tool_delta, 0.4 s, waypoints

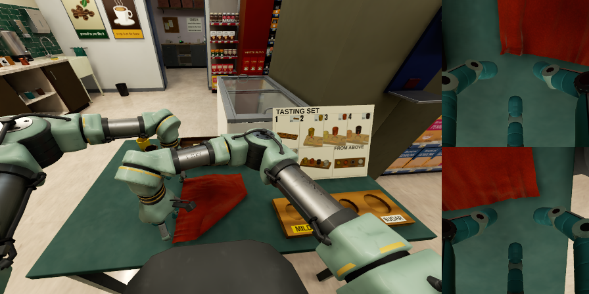R -167 461 209, -2 100 0, -59 -1 -81, 47, tips 0 -31 147, 27 15 147, -27 16 147. L -178 463 401, -2 100 -1, 69 1 -72, 46, tips 0 31 147, 27 -16 146, -27 -16 147. Base. Head -5 38. Camera 522, 0 62 79, 100 0 0

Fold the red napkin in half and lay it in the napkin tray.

R513487546500499498501t500500500i500500500m500500500 L506518545500500498501t500499500i501500500m500500500 B500500500
